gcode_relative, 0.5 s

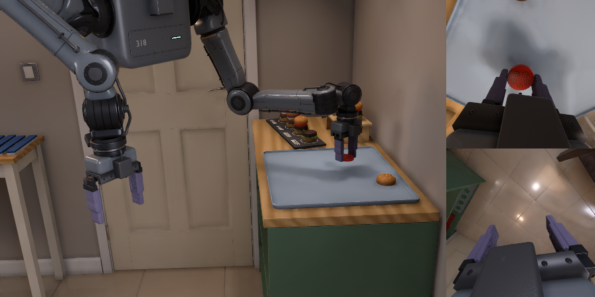R 353 -402 1046, 0 0 -100, 0 -100 0, 94. L 464 430 920, 1 0 -100, -32 -95 0, 48. Base. Camera 1095 -907 1460, -62 71 -33, 76 64 -6

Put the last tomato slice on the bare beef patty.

T2 G91 G1 X-95.0 Y77.0 Z8.9 A0.1 B-0.1 C2.9 S47.6
